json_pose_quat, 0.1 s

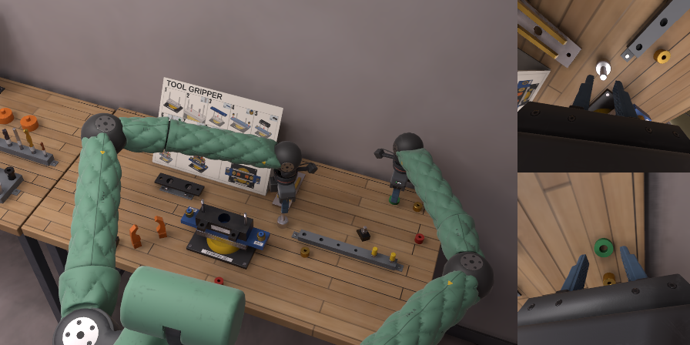R 1006 -269 45, 1 0 -100, 100 0 1, 53. L 780 39 102, -1 0 -100, -89 -47 0, 33. Base. Camera -379 -325 1566, 63 24 -74, 36 -93 0
{"right": {"position": [1.006, -0.269, 0.045], "rotation": [0.002, 0.707, 0.707, 0.001], "gripper": 0.053}, "left": {"position": [0.780, 0.039, 0.102], "rotation": [0.001, 0.856, -0.517, -0.002], "gripper": 0.033}, "base": [0.000, 0.000, 0.000]}

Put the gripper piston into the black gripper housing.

{"right": {"rotation": [0.003, 0.707, 0.707, 0.001]}, "left": {"position": [0.780, 0.040, 0.093], "rotation": [-0.001, 0.856, -0.517, 0.001]}}
